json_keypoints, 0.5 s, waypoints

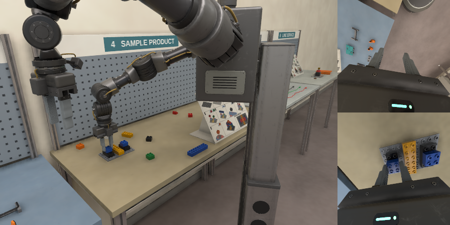R 598 -50 50, 0 0 -100, -54 -84 0, 31. L 439 420 380, 0 0 -100, -93 36 0, 54. Base. Camera 53 870 575, 22 -92 -32, -97 -23 -3
{"right": {"points": [598.2, -49.9, 169.8, 612.1, -28.9, 49.8, 584.6, -71.3, 49.8]}, "left": {"points": [439.0, 420.4, 500.3, 405.2, 433.5, 380.2, 473.7, 407.0, 380.5]}, "base": [0.0, 0.0, 0.000]}

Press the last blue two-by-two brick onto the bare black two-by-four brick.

{"right": {"points": [598.0, -50.4, 158.7, 603.3, -42.2, 38.7, 592.5, -59.0, 38.7]}, "left": {"points": [439.5, 420.0, 500.1, 405.7, 433.2, 380.0, 474.3, 406.7, 380.3]}}
